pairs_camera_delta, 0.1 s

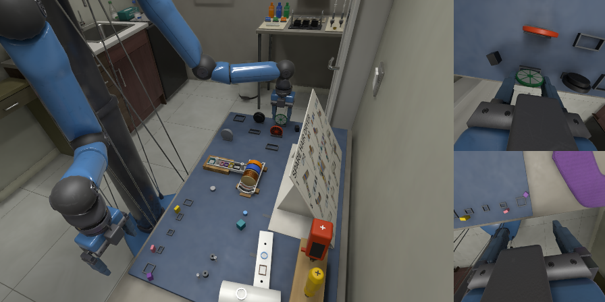R -273 248 626, 8 73 67, -35 65 -67, 94. L 247 -154 1131, 8 73 67, -93 -19 32, 55. Base. Camera 1566, -8 -73 -68

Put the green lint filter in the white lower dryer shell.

R: position x=+0 y=+0 z=+0 | L: position x=-5 y=-21 z=-24 rotation rx=+0.0 ry=-0.1 rz=+0.1 grip=-5 | base forward=+0 left=+0 turn_left=+0.0
